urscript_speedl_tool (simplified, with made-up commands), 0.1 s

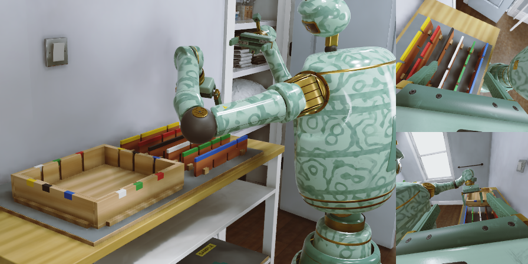R 180 181 1820, -40 7 -91, -91 -10 40, 110. L 20 359 1601, 20 80 57, 93 3 -37, 110. Base. Camera 556, 1 27 96, 100 -3 0

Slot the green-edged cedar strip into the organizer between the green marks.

right: speedl(in_tool([0.000, 0.000, 0.000, 0.00, 0.00, 0.00]), a=5)
right: rq_move(0)
left: speedl(in_tool([-0.033, 0.007, 0.070, -0.20, -0.35, 0.27]), a=5)
left: rq_move(0)
set_base([0.000, 0.000, 0.00])
